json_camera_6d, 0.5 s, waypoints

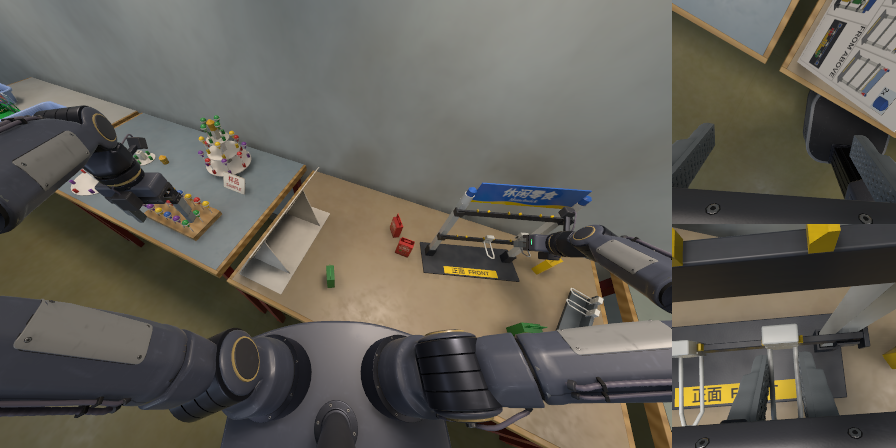R 618 68 741, 5 10 99, 99 9 -6, 23. L -410 -17 539, 0 58 81, 100 0 0, 110. Base. Head 0 54. Camera 830, 0 -58 -81
{"right": {"position": [0.618, 0.068, 0.741], "rotation": [0.093, -0.991, 0.095, 0.994, 0.087, -0.059], "gripper": 0.023}, "left": {"position": [-0.410, -0.017, 0.539], "rotation": [0.002, -0.813, 0.582, 1.000, 0.001, -0.002], "gripper": 0.110}, "base": [0.000, 0.000, 0.000], "head": [0.002, 0.950]}

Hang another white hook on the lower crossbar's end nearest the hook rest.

{"right": {"position": [0.617, 0.080, 0.760], "rotation": [0.088, -0.992, 0.087, 0.994, 0.083, -0.064], "gripper": 0.017}, "left": {"position": [-0.410, -0.017, 0.539], "rotation": [0.002, -0.813, 0.583, 1.000, 0.000, -0.003], "gripper": 0.110}, "base": [0.000, 0.000, 0.000], "head": [0.003, 0.950]}
